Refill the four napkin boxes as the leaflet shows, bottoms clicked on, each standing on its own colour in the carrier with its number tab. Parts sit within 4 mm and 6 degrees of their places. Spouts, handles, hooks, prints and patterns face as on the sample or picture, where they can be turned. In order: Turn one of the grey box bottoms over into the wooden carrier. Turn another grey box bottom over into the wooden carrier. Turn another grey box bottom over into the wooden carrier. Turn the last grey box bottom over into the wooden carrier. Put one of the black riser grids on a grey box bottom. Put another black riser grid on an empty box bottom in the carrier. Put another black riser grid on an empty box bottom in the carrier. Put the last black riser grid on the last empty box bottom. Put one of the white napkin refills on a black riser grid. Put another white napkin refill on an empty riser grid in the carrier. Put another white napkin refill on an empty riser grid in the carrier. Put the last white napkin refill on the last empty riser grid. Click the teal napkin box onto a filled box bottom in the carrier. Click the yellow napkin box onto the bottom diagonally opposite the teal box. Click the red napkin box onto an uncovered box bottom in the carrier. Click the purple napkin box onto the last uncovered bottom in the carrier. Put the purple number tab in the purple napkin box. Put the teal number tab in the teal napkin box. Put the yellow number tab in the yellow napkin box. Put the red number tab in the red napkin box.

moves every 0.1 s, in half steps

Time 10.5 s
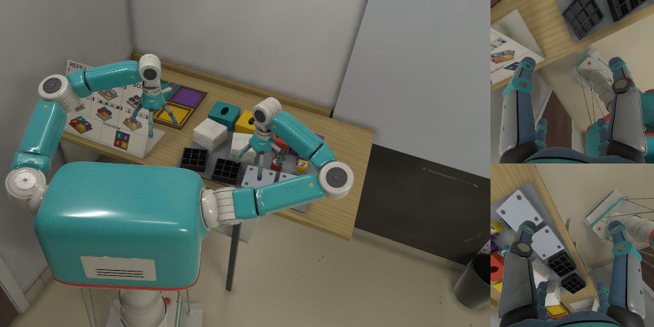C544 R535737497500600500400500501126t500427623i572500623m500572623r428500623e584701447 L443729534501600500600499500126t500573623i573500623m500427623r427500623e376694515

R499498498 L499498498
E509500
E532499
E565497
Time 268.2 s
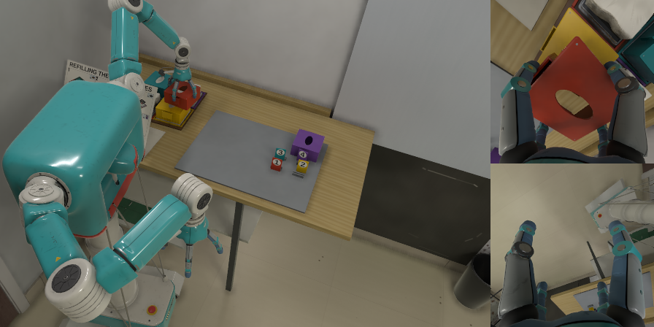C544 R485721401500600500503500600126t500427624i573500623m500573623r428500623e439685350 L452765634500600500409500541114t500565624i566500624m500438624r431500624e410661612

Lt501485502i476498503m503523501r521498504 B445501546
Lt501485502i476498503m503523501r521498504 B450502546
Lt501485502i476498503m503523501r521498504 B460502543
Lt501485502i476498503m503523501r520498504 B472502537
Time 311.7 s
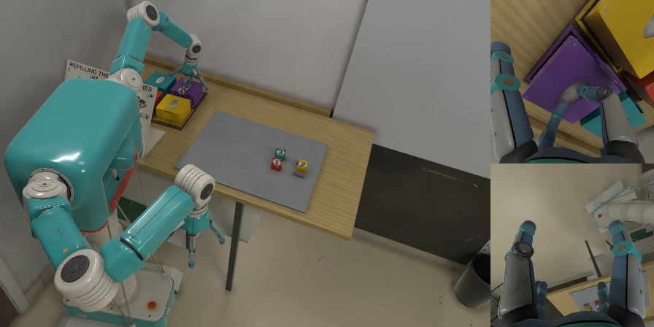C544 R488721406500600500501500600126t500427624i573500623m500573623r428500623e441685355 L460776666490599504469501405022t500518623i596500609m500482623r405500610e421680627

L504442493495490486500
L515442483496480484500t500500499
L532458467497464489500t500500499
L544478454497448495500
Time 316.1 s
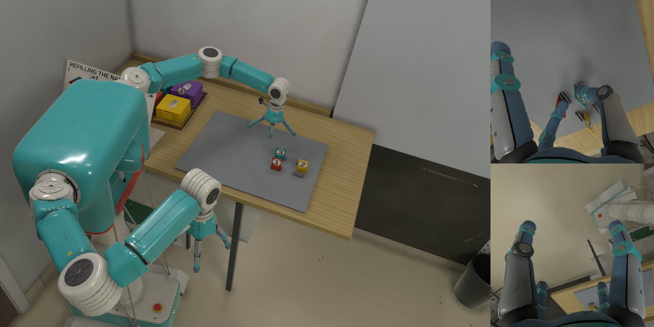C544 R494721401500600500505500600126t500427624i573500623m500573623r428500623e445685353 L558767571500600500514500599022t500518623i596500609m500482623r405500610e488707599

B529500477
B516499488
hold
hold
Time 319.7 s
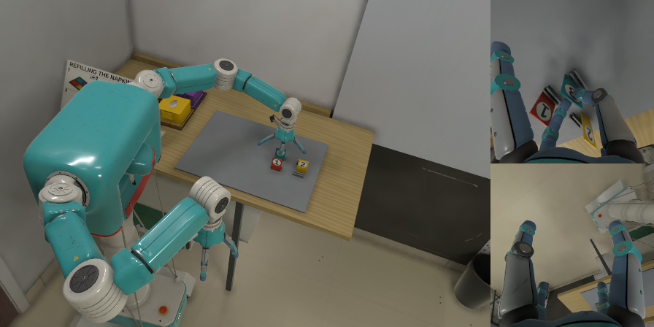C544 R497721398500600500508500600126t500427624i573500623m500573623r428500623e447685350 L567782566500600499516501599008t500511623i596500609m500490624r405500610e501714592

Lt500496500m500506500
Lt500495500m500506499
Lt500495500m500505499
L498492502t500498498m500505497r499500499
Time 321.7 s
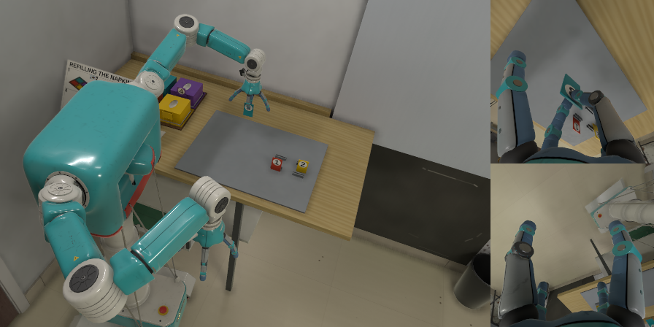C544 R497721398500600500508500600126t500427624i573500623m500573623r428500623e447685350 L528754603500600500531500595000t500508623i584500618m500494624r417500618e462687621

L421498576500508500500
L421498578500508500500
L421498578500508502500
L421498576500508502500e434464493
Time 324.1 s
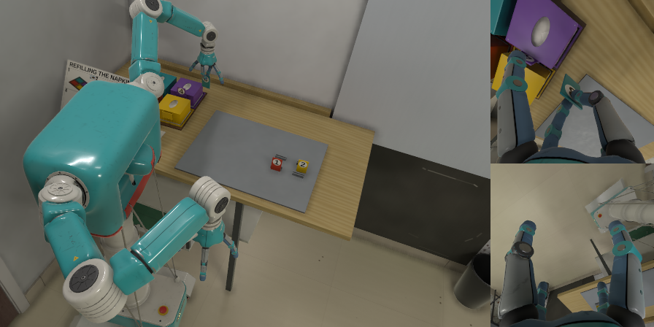C544 R497721398500600500508500600126t500427624i573500623m500573623r428500623e447685350 L482754649499600500547500588000t500508623i584500618m500494624r417500618e426667617

B485500507
B471500516
B458500522
L489496502 B450500528
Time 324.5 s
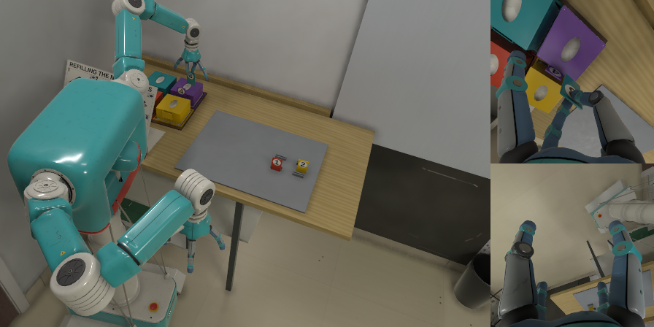C544 R486721404500600500504500600126t500427624i573500623m500573623r428500623e439685353 L460754654499600500543500590000t500508623i584500618m500494624r417500618e410667620

R498496501 L496498501 B446500532
B447501533
B454501530
B465502528
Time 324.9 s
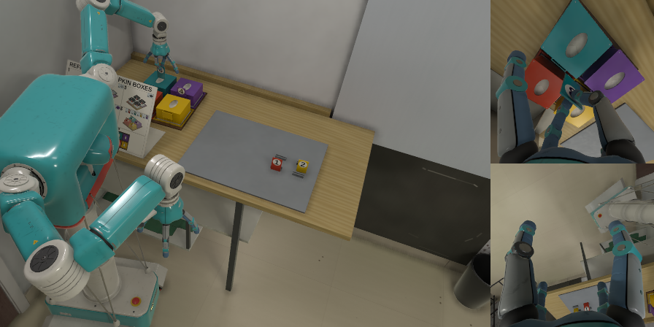C544 R470721413500600500497500600126t500427624i573500623m500573623r428500623e427685360 L426754661500600500537500593000t500508623i584500618m500494624r417500618e378667623

B479502521
hold
R507502498 L509498499
L507498498
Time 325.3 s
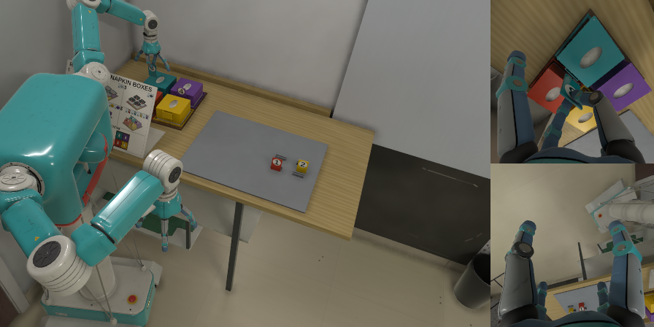C544 R470722417499600500494500600126t500427624i573500623m500573623r428500623e426685362 L420754663499600500535500594000t500508623i584500618m500494624r417500618e369667624

Le495506502
hold
hold
hold
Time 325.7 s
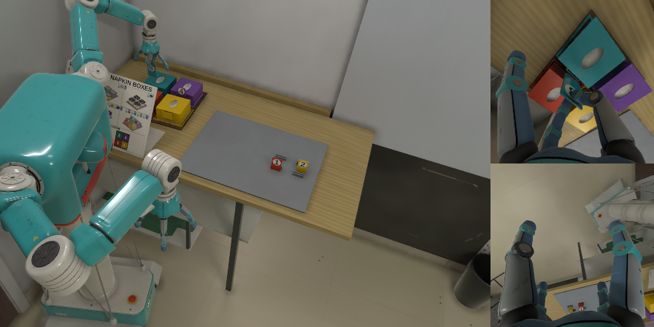C544 R469721417500600500494500600126t500427624i573500623m500573623r428500623e426685362 L419754663499600500534500594000t500508623i584500618m500494624r417500618e367668624

hold
hold
L500500500498500499500 B500500500
L505504498497500501500
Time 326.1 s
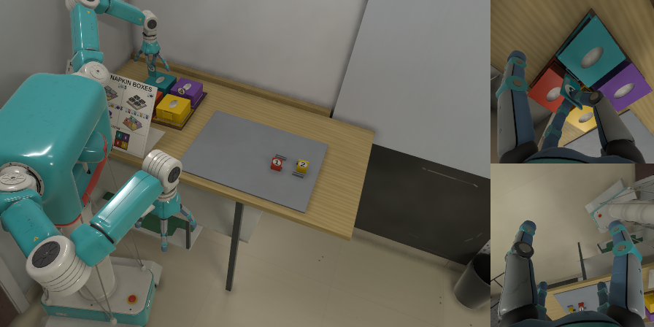C544 R469721417500600500494500600126t500427624i573500623m500573623r428500623e426685362 L419754663500600499534501594000t500508623i584500618m500494624r417500618e368668624

L506508496497500503500
L503512497496500501500
L501524498
L501534498500500500500
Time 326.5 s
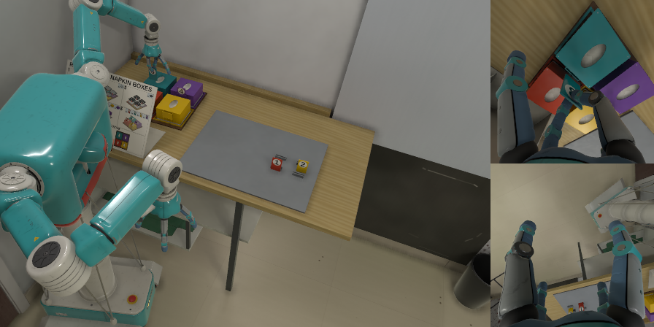C544 R469721417500600500494500600126t500427624i573500623m500573623r428500623e426685362 L420759663499600497534503594000t500508623i584500618m500494624r417500618e370670626

L500532500
L500522500
L498510499
hold
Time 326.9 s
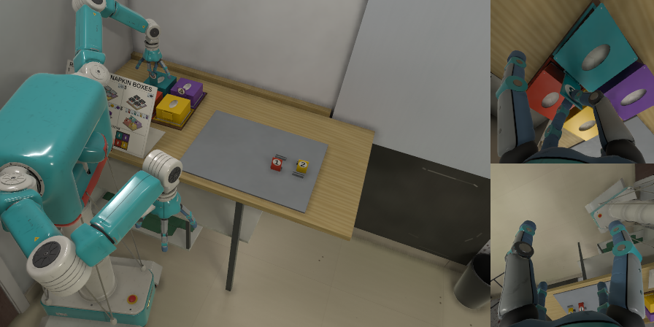C544 R469721417500600500494500600126t500427624i573500623m500573623r428500623e426685362 L420763663498600497534503594000t500508623i584500618m500494624r417500618e372671627

hold
hold
L499504497
L499510497
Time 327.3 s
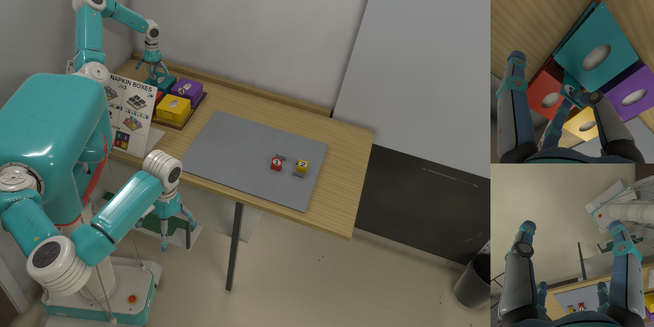C544 R469721417500600500494500600126t500427624i573500623m500573623r428500623e426685362 L420764662498600497534503594000t500508623i584500618m500494624r417500618e372671627

L499512497
L500512500
L499510502
L499508502
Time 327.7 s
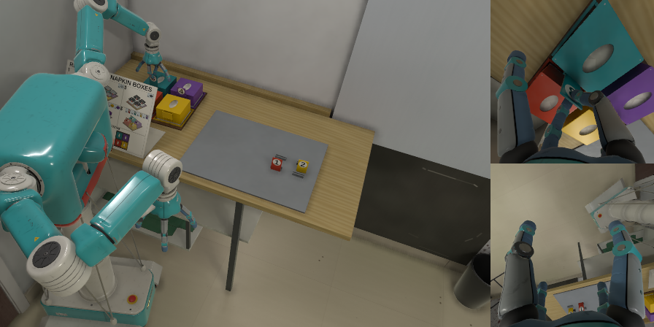C544 R469721417500600500494500600126t500427624i573500623m500573623r428500623e426685362 L420767662498600497534503594000t500508623i584500618m500494624r417500618e374672628

L499512502
L500516500
L500520500
L498524499
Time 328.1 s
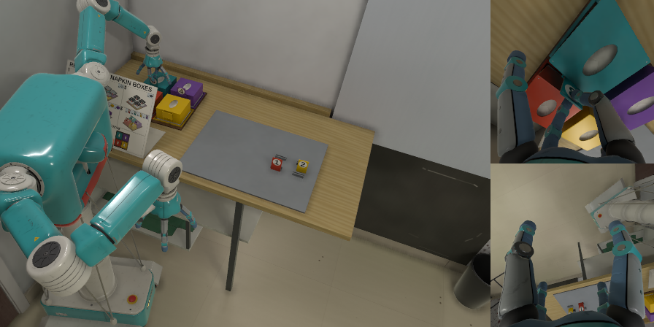C544 R469721417500600500494500600126t500427624i573500623m500573623r428500623e426685362 L420772662499600497534503594000t500508623i584500618m500494624r417500618e376673629

L498520499
L498514499
L498506499
hold
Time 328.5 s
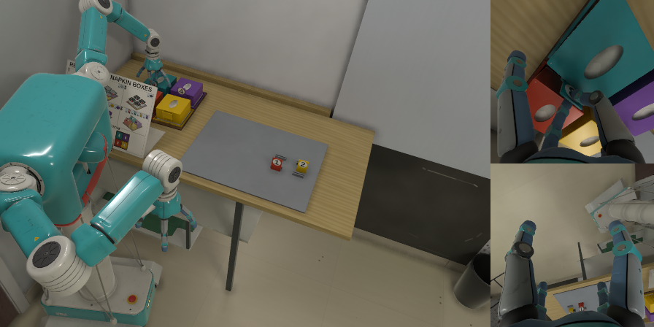C544 R469721417500600500494500600126t500427624i573500623m500573623r428500623e426685362 L420775662498600497534503594000t500508623i584500618m500494624r417500618e377674630

hold
Lt500497499m500504498
Lt500501500m500501500
Lt500501500m500498500
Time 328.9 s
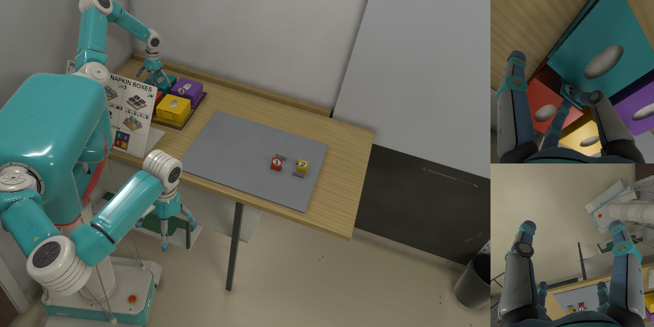C544 R469721417500600500494500600126t500427624i573500623m500573623r428500623e426685362 L420775662498600497534503594002t500509624i584500618m500494624r417500618e377674630

Lt500503500m500497500
Lt500503499m500496499
Lt500507499i504500498m500491499r496500498
Lt500507500i508500495m500490500r493500495
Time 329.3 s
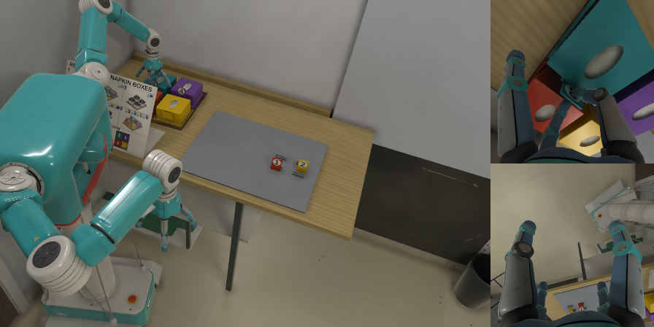C544 R469721417500600500494500600126t500427624i573500623m500573623r428500623e426685362 L420775662498600497534503594012t500514623i586500617m500488623r415500617e377674630

Li509500493m500492500r492500495
Li505500496r492500495
Li505500495
Lr496500496
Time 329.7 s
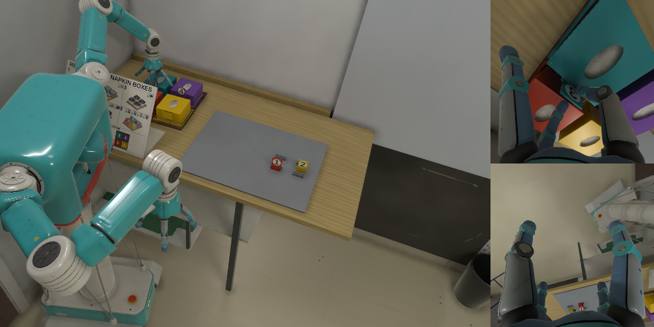C544 R469721417500600500494500600126t500427624i573500623m500573623r428500623e426685362 L420775662499600497534503594022t500518623i591500613m500482623r406500611e377674630

Lr497500498
L500492500i505500496
L500482500
L508470494500498500500i502500498
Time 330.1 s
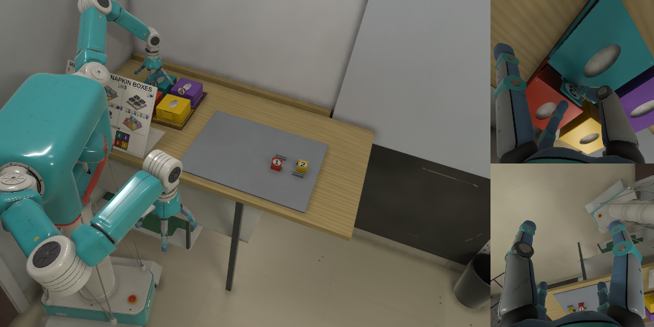C544 R469721417500600500494500600126t500427624i573500623m500573623r428500623e426685362 L420772662498600497534503594022t500518623i595500610m500482623r404500609e377674629

L526462486500494500500i502500498
L547468474500492500500i502500498
L572482460500490500500
L587492452500486500500
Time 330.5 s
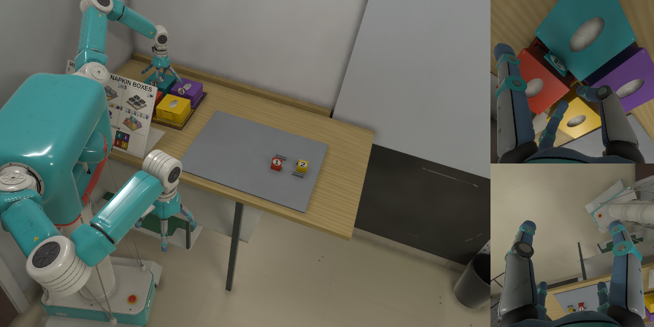C544 R469721417500600500494500600126t500427624i573500623m500573623r428500623e426685362 L433767655499600497527503596022t500518623i594500611m500482623r404500609e378673629

L592496450502484501500i503500497
L593498448502486501500i503500497
L593498448501486498500
L595498447501484498500i502500498
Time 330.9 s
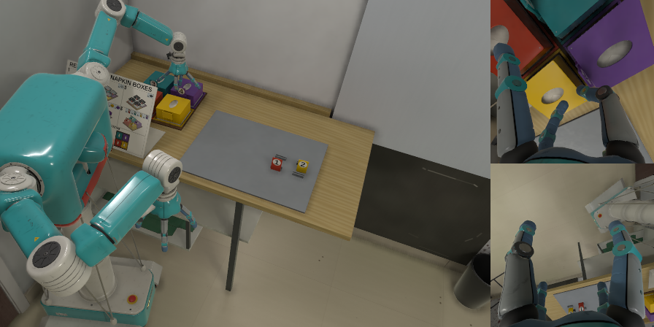C544 R469721417500600500494500600126t500427624i573500623m500573623r428500623e426685362 L454767644499600498516502599022t500518623i594500610m500482623r404500609e389680632

L595498449502484501500
L593498448502484501500
L593498448501484498500e573540496
L593498448501486498500i502500498e579532488
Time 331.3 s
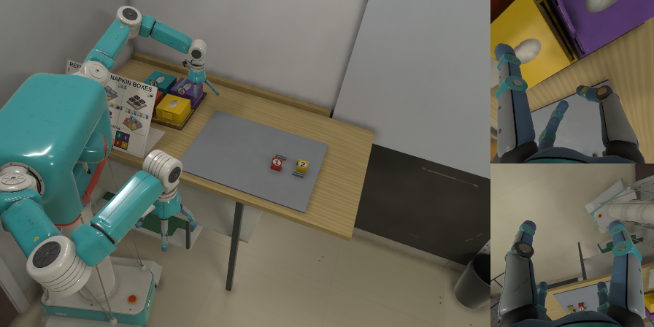C544 R469721417500600500494500600126t500427624i573500623m500573623r428500623e426685362 L475767632499600499504502600022t500518623i593500611m500482623r404500609e405690633

L595496449503486499500e583534481
L590498449503486499500
L585498452501486498500i502500498
L572498460501488498500
